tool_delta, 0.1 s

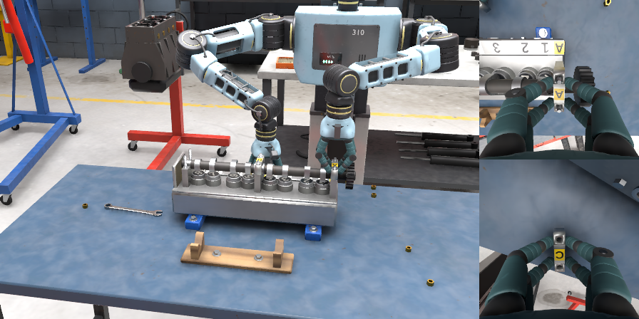R 71 690 1384, 0 100 1, -97 0 -25, 13, tips 19 -14 132, 19 15 132, -19 16 132, -19 -15 131. L 235 549 1173, 0 100 0, 98 0 -19, 11, tips 19 14 130, 19 -14 131, -19 -13 131, -19 14 131. Base. Camera 1516, 0 41 91, 100 1 0

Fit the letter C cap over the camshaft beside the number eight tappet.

R500500500500500500487t500504498i500493497m500494498r500506498 L500501500500500500506t500505500i500497500m500496500r500504500 B500500500
